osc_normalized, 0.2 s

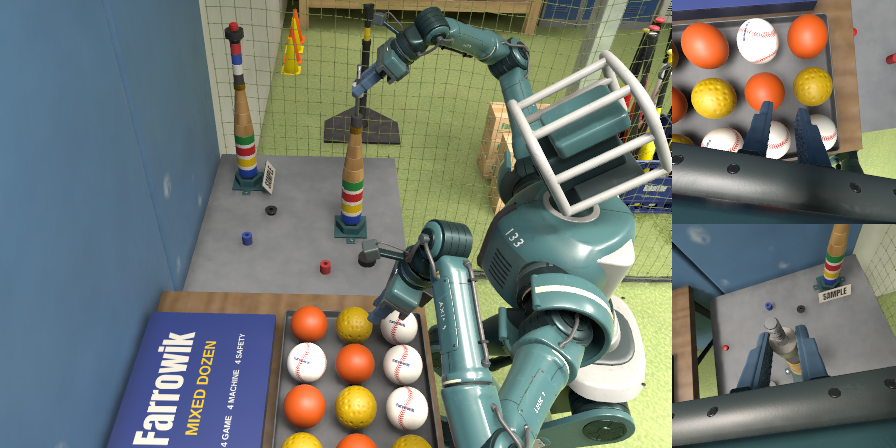R 481 -277 433, 70 9 -71, 13 -99 0, 25. L 345 249 294, 42 -6 -91, -13 -99 0, 24. Base. Camera 305 870 1030, 14 -74 -66, -98 -21 2

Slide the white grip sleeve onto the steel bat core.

[-0.001, 0.005, -0.179, 0.000, 0.000, 0.000, 1.00, 0.000, 0.000, 0.000, 0.000, 0.000, 0.000, 0.55, 0.000, 0.000, 0.000]
